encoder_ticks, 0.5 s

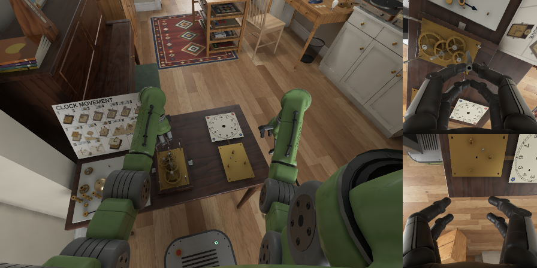R joints 30 -14 63 65 64 -152 34, 432 -399 208, 0 0 -100, 100 0 0, 69, tips 18 -43 147, 18 42 147, -18 42 147, -18 -42 146. L joints -16 15 47 40 46 -129 -98, 574 56 179, -1 1 -100, 94 35 0, 7, tips 19 10 146, 18 -13 146, -18 -4 146, -18 6 146. Torso joints 806. Base. Camera 104 -17 861, 55 -12 -82, -21 -98 0
2387,1889,2767,2791,2774,314,2434,69,18,-43,147,18,42,147,-18,42,147,-18,-42,146,1865,2214,2586,2507,2569,585,937,7,19,10,146,18,-13,146,-18,-4,146,-18,6,146,806,0,0,2048

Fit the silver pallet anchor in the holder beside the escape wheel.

2388,1889,2768,2790,2775,314,2434,70,18,-43,146,18,43,147,-18,43,147,-18,-43,146,1844,2265,2516,2485,2528,661,914,0,19,-2,140,18,5,137,-18,15,136,-18,-12,136,806,0,0,2048
